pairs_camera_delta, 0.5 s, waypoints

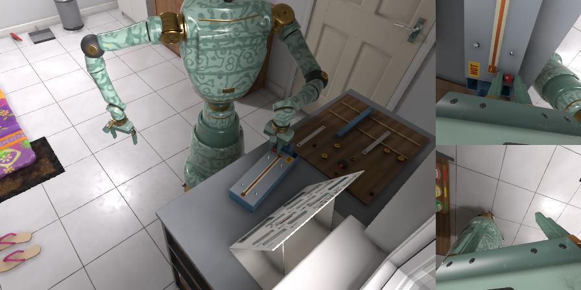R -477 -31 1528, -3 68 73, -94 -27 21, 110. L 240 15 1257, -3 68 73, -76 -49 42, 25. Base. Camera 1798, 3 -68 -73

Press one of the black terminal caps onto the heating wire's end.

R: position x=+0 y=+0 z=+0 | L: position x=+22 y=-29 z=-33 rotation rx=-0.1 ry=-0.3 rz=-0.3 | base forward=+0 left=+0 turn_left=+0.0
